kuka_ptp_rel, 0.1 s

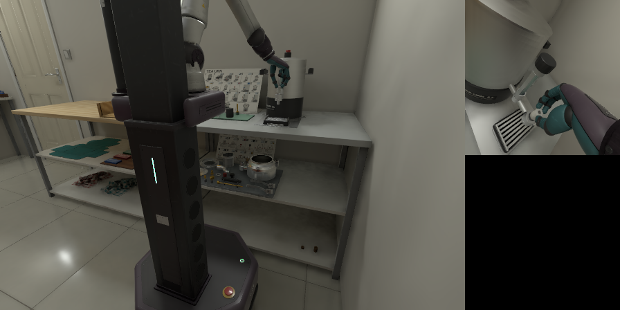R joints 17 19 -5 114 -60 24 90, 489 -228 969, 6 -3 -100, 51 -86 5, 11, tips 14 36 124, 24 63 125, 6 60 125, -10 43 56, -22 42 51. Torso joints 664. Base. Camera -598 -419 1044, 86 35 -37, 37 -93 -2

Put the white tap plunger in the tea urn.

PTP_REL {A1 -0.49, A2 0.36, A3 -0.27, A4 0.00, A5 -0.56, A6 0.28, A7 0.92}
GRIP(0.0)
